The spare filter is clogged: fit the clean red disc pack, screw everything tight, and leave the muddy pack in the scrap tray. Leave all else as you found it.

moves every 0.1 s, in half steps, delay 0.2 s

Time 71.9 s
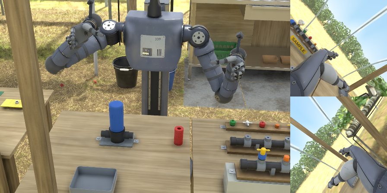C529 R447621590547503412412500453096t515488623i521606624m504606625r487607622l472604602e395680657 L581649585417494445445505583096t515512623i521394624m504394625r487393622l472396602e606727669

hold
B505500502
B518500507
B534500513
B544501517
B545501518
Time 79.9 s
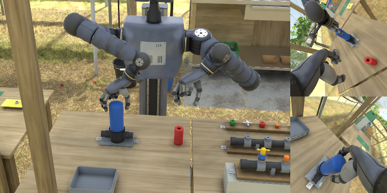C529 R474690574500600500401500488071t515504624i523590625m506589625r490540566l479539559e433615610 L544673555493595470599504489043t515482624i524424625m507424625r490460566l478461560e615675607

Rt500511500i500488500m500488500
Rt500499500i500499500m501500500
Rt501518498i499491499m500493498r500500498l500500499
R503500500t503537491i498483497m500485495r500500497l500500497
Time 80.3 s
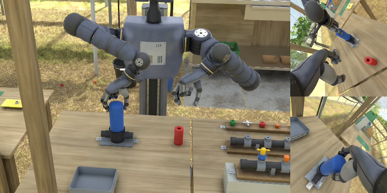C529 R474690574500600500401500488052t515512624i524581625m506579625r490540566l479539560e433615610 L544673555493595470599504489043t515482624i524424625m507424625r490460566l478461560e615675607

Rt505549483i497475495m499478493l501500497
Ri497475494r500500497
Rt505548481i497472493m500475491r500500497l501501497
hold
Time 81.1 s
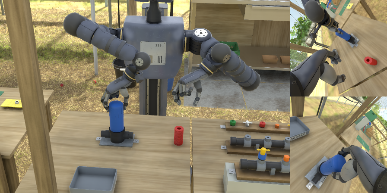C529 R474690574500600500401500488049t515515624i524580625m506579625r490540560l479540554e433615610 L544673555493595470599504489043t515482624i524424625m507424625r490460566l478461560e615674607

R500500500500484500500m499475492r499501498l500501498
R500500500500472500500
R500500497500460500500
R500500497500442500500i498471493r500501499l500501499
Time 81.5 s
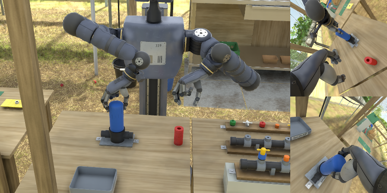C529 R474690574500600500401500483049t517515624i524580625m506578625r490540558l479540553e432615610 L544673555493595470599504489043t515482624i524424625m507424625r490460566l478461560e615674607

R502500497500426500500t498548481m502477492r500502499e455494525
R502500497500408500500
R502500497500396500500e417508544
R503500500500390500500
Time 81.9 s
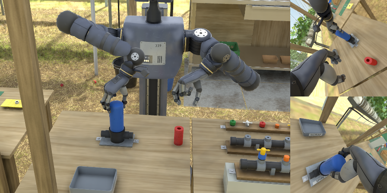C529 R474690574500600500420500440049t518515624i523580625m504577625r490542556l478542551e425614614 L543673555493595470599504489043t515482624i524424625m507424625r490460566l478461560e615675607

R503500502501390498500e401532557
R503500502501394498500
R502500504500398500500
R502500504500406500500t508548482i496473493m500474491e440540547
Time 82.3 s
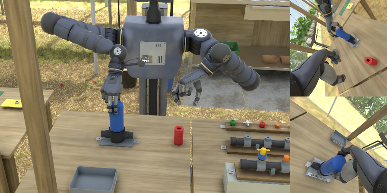C529 R474690574500600500489500401049t511516624i525580625m506579625r490542556l478542551e406618624 L543673555493595470599504489043t515482624i524424625m507424625r490460566l478461560e615675607

R503500502501416498500
R502500504501422498500
R502500504501426498500t510548482
R502500504503426500500
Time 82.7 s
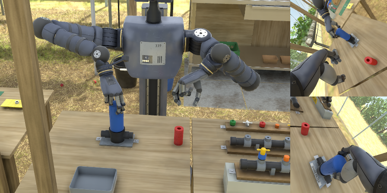C529 R474690574499600499553500415049t511515624i524580625m506579625r490542556l478542551e393627634 L543673555493595470599504489043t515482624i524424625m507424625r490460566l478461560e616675607

R503500505503424500500
R503500505503420500500
R502500507503414500500
R502500507503406500500
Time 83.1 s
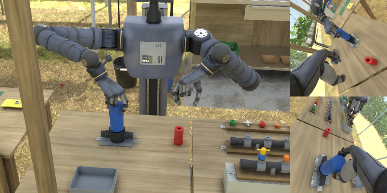C529 R474690573500600499590500457049t513515624i524580625m506579625r490542556l478542551e391635634 L544673555493595470599504489043t515482624i524424625m507424625r490460566l478461560e616675607

R502500507504398501500e547524437
R502500507504392501500
R501500508504390501500e573508430
R501500508503390502500
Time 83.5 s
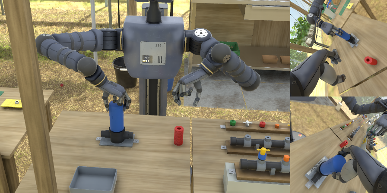C529 R474690573500600499596500526049t513515624i524580625m506578625r490542556l478542551e397642623 L544673555493595470599504489043t515482624i524424625m507424625r490460566l478461560e616674607

R499500507503392502500
R499500507503404502500t509549481e573498453
R498500506502420501500t508545485i497475495m499478493
R498500506502444501500t503522497i499489499m500490498
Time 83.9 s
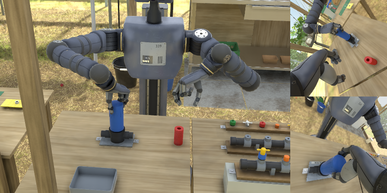C529 R475690573501600499549500587049t514515624i524579625m506578625r490542556l478542551e412644610 L544673555493595470599504489043t515482624i524424625m507424625r490460566l478461560e615675606

R495500506503470502500t498500500i500501500m500501500
R496500505t497499500i500502500m501503500
Rt499499499i500504500m501504500
R498500503502498501500t500498499i500504500m501504500
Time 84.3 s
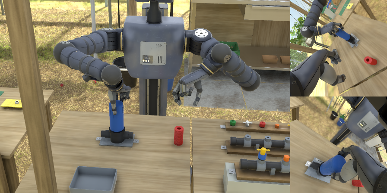C529 R475690574501600500517500599052t514512625i524580625m505578625r490542556l478542551e421643605 L544673555493595470599504489043t515482624i524424625m507424625r490460566l478461560e615675607

Rt501491499i500509500m500509500r500498502l500499501
Rt502490500i500508500m500509500r500498506l501498505
Rt502494500i500504500m500505500r500500505l500499504
R502500501500502500500t501500501i500499500r500500504l500499503
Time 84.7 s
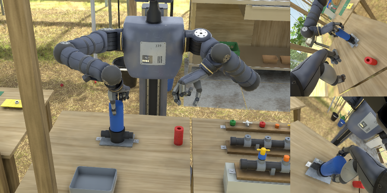C529 R474690574500600500516500599065t514506624i524587625m506586625r490541557l478541551e421644605 L544673555493595470599504489043t515482624i524424625m507424625r490460566l478461560e615675606

R500500500500510500500t500503500m500499500r500500502l500500502
R500500500500522500500r500500502
R500498500500546500500t500502500r500500502e469498517
R499498502500568500500r500500502l500500502
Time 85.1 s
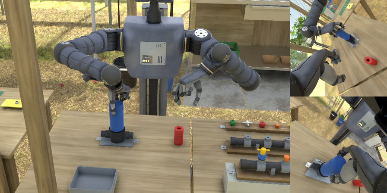C529 R474690574500600500519500598070t515504624i524588625m506589625r490541562l478540555e420644605 L544673555493595470599504489043t515482624i524424625m507424625r490460566l478461560e615675606

R497500500500588500500r500500502e434498542
R497500500500602500500r500500502
R498498499500608500500l501500501e421494565
R500498500498610499500r500499501l501500501
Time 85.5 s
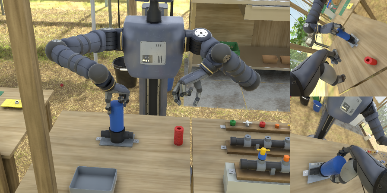C529 R475690574500600500562500579068t515505624i524588625m506588625r490541564l478540558e411644610 L544673555493595470599504489043t515482624i524424625m507424625r490460566l478461560e616674607

R500500500498610499500e436478572
R502500501498608499500l500499501
R502498501498598499500e465462557
R502498501498584499500
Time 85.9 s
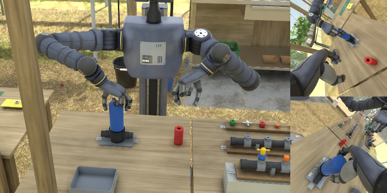C529 R474690574499600500600501509068t515505624i524588625m506588625r490540566l479540559e396641624 L544673555493595470599504489043t515482624i524424625m507424625r490460566l478461560e615675607

R500498500498578499500e491454534
R500500500500576500500
R502498501500574500500
R502500501500574500500e512482494
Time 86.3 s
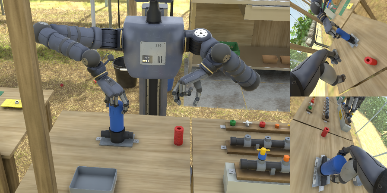C529 R474690574500600500584500445068t515505624i524588625m506588625r490540566l478539559e391632634 L544673555493595470599504489043t515482624i524424625m507424625r490460566l478461560e615675607

R500500500500580500500e514502478
R500500497500586500500
R501498496500594500500
R501498498500604500500
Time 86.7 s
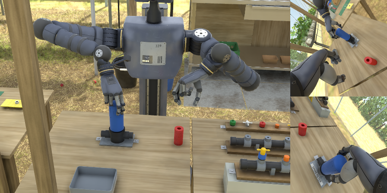C529 R474690574500600500534500406068t515505624i524588625m506588625r490540566l478539559e394628633 L544673555493595470599504489043t515482624i524424625m507424625r490460566l478461560e615675606

R503500500500610500500e589456438
R501500498500610500500
R498500499502610501500e597474444
R500500500502610501500
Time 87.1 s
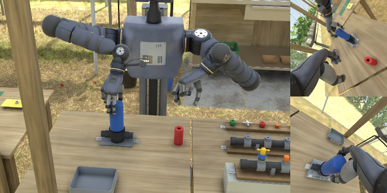C529 R474690574501600500458500409068t515505624i524588625m506588625r490540566l478539559e407621622 L544673555493595470599504489043t515482624i524424625m507424625r490460566l478461560e615675606

R502500501502600501500
R502502501502584501500t500501500i500499500m500499500e567488476
R500502500502562501500t500510500i500491500m500491500e552478492
R500498500500538500500t500513500i500488500m500488500
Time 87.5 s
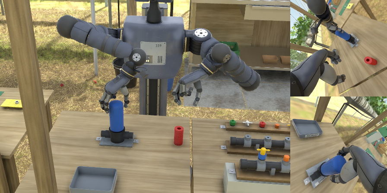C529 R475690574500600500407500463068t515505624i524588625m506588625r490540566l478539559e426618612 L544673555493595470599504489043t515482624i524424625m507424625r490460566l478461560e615674607

R499498502500516500500t500512500i500488500m500488500
R499500502500500500500t500501500i500499500m500499500
R502500501500478500500t501513498i499495499m500495498r500500499l501500499
R502500501500456500500t502527495i498489498m500489497r500500497l501500497
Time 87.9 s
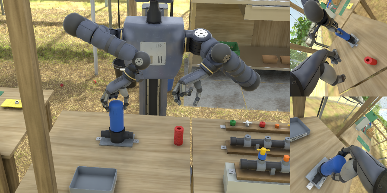C529 R474690574500600500401500487053t515513624i524580626m506580626r490540566l478539559e433615610 L544673555493595470599504489043t515482624i524424625m507424625r490460566l478461560e615675606

R500500500500432500500t502535491i498483497m500484495e460492522
R497500500500410500500t502533492r500500497
R497498500500400500500t502534491i498481497m500481495r500500497l501501497e423502539
R498498499500398500500
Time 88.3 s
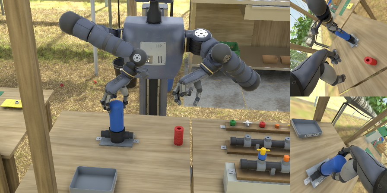C529 R475690574500600500414500449050t515515624i524580625m506580625r490540563l479539557e428614613 L544673555493595470599504489043t515482624i524424625m507424625r490460566l478461560e615675606

R500500500500396500500r500500497e409524551
R500500500500396500500t502535491m500483496r500500497l500500498
R499500502500400500500e414540557
R499500502500404500500
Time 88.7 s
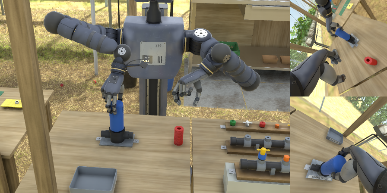C529 R474690574500600500474500404050t515515624i524579625m506579625r490540560l479540554e410617622 L543673555493595470599504489043t515482624i524424625m507424625r490460566l478461560e615675607

R500500500500408500500r500501498l500501498
R500500500500416497500e461534530
R500500500500424497500
R500500500500426500500r499501499l500501499
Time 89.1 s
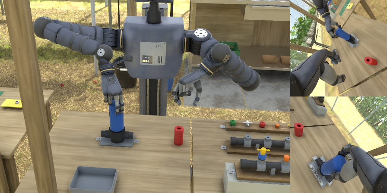C529 R474690574500600500543500410050t515514624i524579625m506579625r490540558l479540552e395626633 L544673555493595470599504489043t515482624i524424625m507424625r490460566l478461560e615675606

R500500500500426500500
R500500500500426500500
R500500500500420500500r500502499
R500500500500412500500
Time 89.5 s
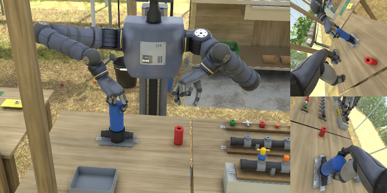C529 R474690574500600501580500440050t515514624i524579625m506579625r490541557l478541551e391633634 L544673555493595470599504489043t515482624i524424625m507424625r490460566l478461560e615675607

R500500500500406500500
R500500500498400499500e547520440
R500500500498396499500
R502500501500396500500
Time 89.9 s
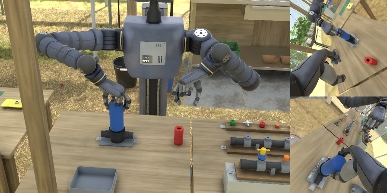C529 R474690574500600501600500508050t515515624i524579625m506579625r490543556l478541551e394641626 L544673555493595470599504489043t515482624i524424625m507424625r490460566l478461560e615675607

R502500501499396502500e576504435
R502500501499396502500
R502500501499404502500
R502500501500420500500e558498465
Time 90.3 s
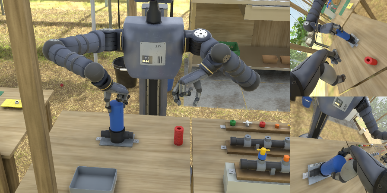C529 R474689574500600500572500569050t515514624i524579625m506579625r490543556l478541551e408644613 L543673555493595470599504489043t515482624i524424625m507424625r490460566l478461560e615675606

R500500500500444503500t500519497i499491499m500491498
R500500500500468503500t499500500i499500500m500501500
R502500501499486502500t499498500i500501500m500502500
Rt499498500i500503500m500503500
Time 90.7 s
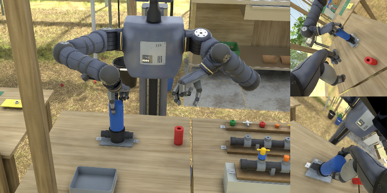C529 R474689574501600500522499598050t516514624i524579625m506579625r490543556l478541551e420644605 L543673555493595470599504489043t515482624i524424625m507424625r490460566l478461560e615674607

R500500500t499497500i500504500m500504500
Rt499492500i500508500m500507500r500499502l500499501
Rr500497503l500498505
Rt500496500i500503500r500498506l500499504
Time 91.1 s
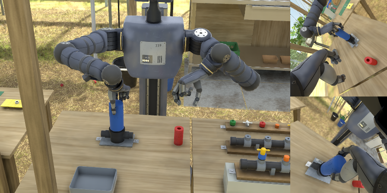C529 R474689574500600500516500599058t516510625i524583626m506583625r490543556l478541551e421644604 L544673555493595470599504489043t515482624i524424625m507424625r490460566l478461560e615674607

R497500500500506500500r500499504l500499503
R497500500500516500500t500501500r500500503l501499505
R500500500500536500500r500500502l501499504
R502500501500560500500t500501500r500500502l501500504e459500523
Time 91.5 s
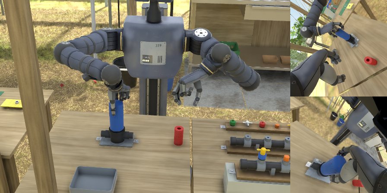C529 R474689574500600500519500598068t515505625i524588626m506588625r490540561l478540555e421644604 L544673555493595470599504489043t515482624i524424625m507424625r490460566l478461560e616674607

R499500502500580500500r500500502
R497498500500596500500r500500502e429494548
R498498499498606499500r500500502
R500498500498610499500r500500502e424488567
